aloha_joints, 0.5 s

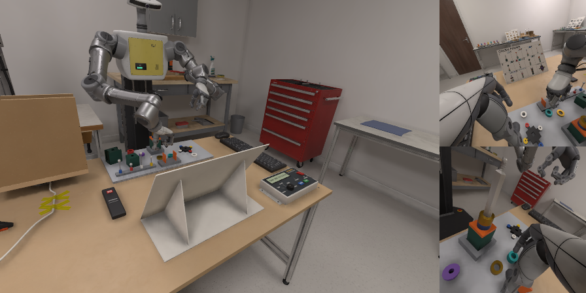R joints 53 29 -45 64 92 -84 -70, 663 -137 76, -12 -4 -99, -25 97 -1, 23, tips 15 23 122, 17 78 124, 7 47 80, -11 44 71. L joints 35 37 -40 126 30 -82 75, 597 80 244, 0 -41 -91, -100 0 0, 22, tips 15 -24 122, 17 -77 123, 7 -47 80, -11 -43 71. Torso joints 720. Base. Camera 1585 -525 557, -70 58 -42, 60 80 10
[0.603, 0.637, -0.693, 2.207, 0.520, -1.436, 1.304, 0.21, 0.015, -0.024, 0.122, 0.017, -0.077, 0.123, 0.007, -0.047, 0.080, -0.011, -0.043, 0.071, 0.932, 0.499, -0.780, 1.111, 1.608, -1.467, -1.216, 0.22, 0.015, 0.023, 0.122, 0.017, 0.078, 0.124, 0.007, 0.047, 0.080, -0.011, 0.044, 0.071, 0.720, 0.000, 0.000, 0.000]

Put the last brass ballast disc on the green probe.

[0.603, 0.638, -0.692, 2.208, 0.521, -1.435, 1.304, 0.22, 0.015, -0.023, 0.123, 0.017, -0.078, 0.123, 0.007, -0.048, 0.079, -0.011, -0.044, 0.071, 0.972, 0.455, -0.790, 1.006, 1.619, -1.513, -1.356, 0.22, 0.015, 0.023, 0.122, 0.017, 0.077, 0.124, 0.007, 0.047, 0.080, -0.011, 0.043, 0.070, 0.720, 0.000, 0.000, 0.000]
